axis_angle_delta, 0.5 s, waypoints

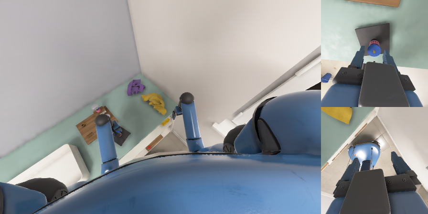R 392 -241 157, 0 0 -100, 0 -100 0, 94. L 405 241 95, 0 0 -100, 43 -90 0, 55. Base. Camera 94 -16 889, 48 -12 -87, -24 -97 0

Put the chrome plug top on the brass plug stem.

right position: 0.0 0.0 0.0
left position: 5.6 6.2 0.6; rotation: -0.02 -0.02 -1.00 3.6; gripper: 6.5
base: 0.0 0.0 0.0
